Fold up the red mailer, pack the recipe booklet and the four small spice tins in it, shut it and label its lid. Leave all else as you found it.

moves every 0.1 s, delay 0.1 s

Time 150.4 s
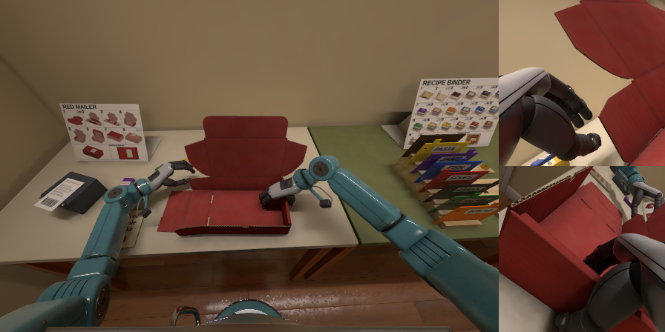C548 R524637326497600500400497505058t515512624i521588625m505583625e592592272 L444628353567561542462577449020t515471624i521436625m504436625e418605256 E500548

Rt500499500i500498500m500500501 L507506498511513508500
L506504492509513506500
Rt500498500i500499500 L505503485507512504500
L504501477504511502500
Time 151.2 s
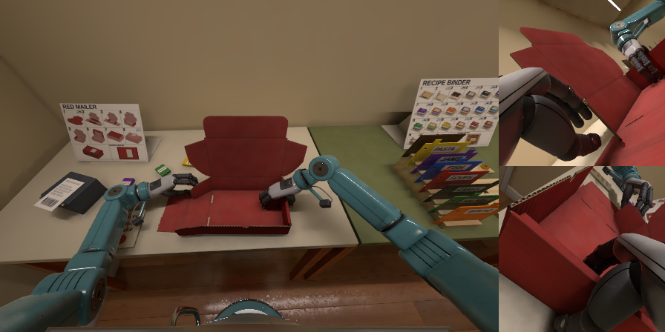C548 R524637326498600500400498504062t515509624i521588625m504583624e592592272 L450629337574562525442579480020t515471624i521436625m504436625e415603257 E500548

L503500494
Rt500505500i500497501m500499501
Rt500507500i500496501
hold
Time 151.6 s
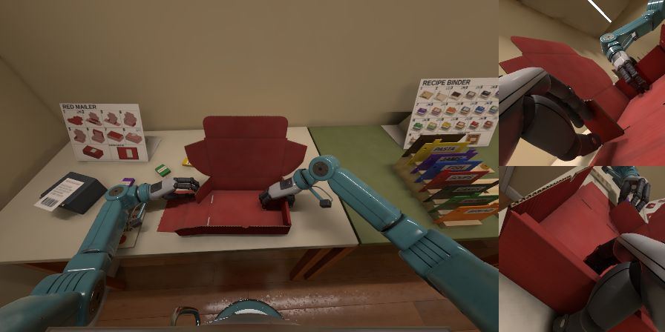C548 R524636326497600500400497504060t515510625i521588626m504583625e592592272 L451629335575562523441579482020t515471624i521436625m504436625e415603257 E500548

Ri500496500 L507500497500502500500
L517499490500505500500
L527499486499506500500i501499501
L531498489499503501500
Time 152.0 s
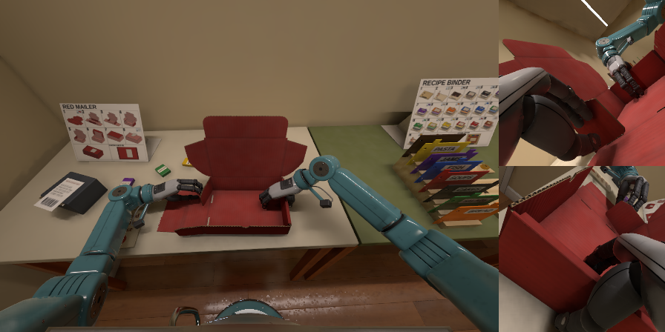C548 R524636326497600500400497504059t515512625i521588625m505583625e592593272 L457629331576562519440579485020t515471624i521436625m504436625e416605255 E500548

L533499495499500502500
L533499501500498503500
Rt500501500i500497500 L532500507499497503500i499500500
Rt500499500i500498500 L531501513499497503500m500499500
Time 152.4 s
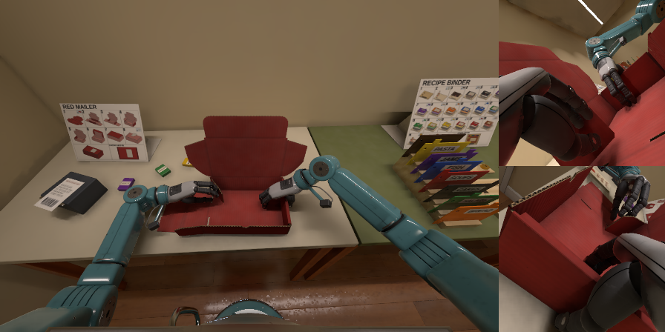C548 R524636326497600500400497504059t515512625i521588625m505583625e592593272 L471628331573565519437576483020t515471624i522435626m504436625e422608252 E500548

Ri500499500m500500501 L523501514499497503500
Rt500498500 L511500509
L491500497501500499500m499498500
Rt500501500i500498500 L469500485501503497500
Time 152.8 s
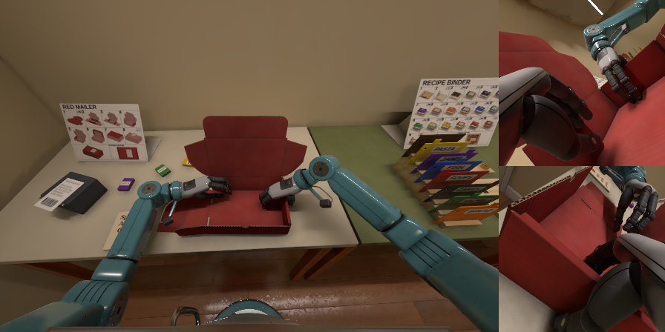C548 R524636326497600500400497504061t515510625i521588625m505583625e591592272 L476628333572567521436575482020t515471624i521435626m504436625e425608253 E500548

Rt500505500i500496500m499499500 L452500479501502495500
L447499481501499495500
L449500478501497497500m500501500
L454501470500496498500
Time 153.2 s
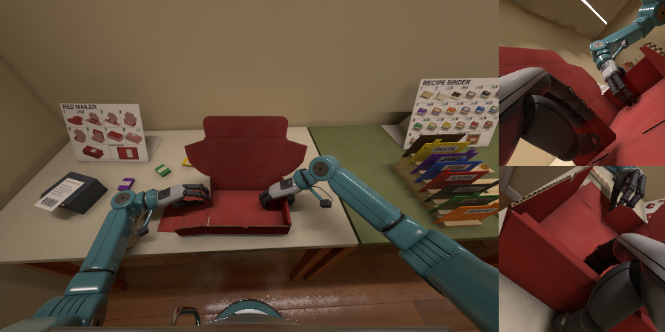C548 R524637326497600500400497504059t515512624i521588625m504583624e592592272 L455628325575562522440578483021t515471624i521435626m503435625e415608245 E500548

Rt500501500i500497501 L459503462500496499500m501501500
Rt500499500i500498500m500500501 L462503458500497500500
Ri500499500 L468503456500497500500
Rt500498500 L480504451
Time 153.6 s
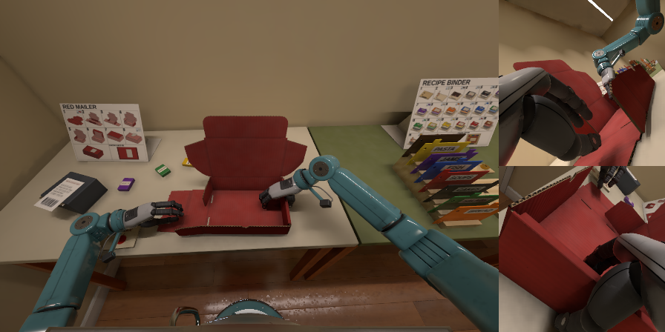C548 R524637326497600500400497504060t515511624i521588625m504583624e592592272 L439629307574562527442579479020t515471624i521435626m504436625e409607227 E500548

L498505454500499500500e500496454
Rt500499500m500501501 L518504464
L526503484
Rt500502500i500498500 L523501508499502499500
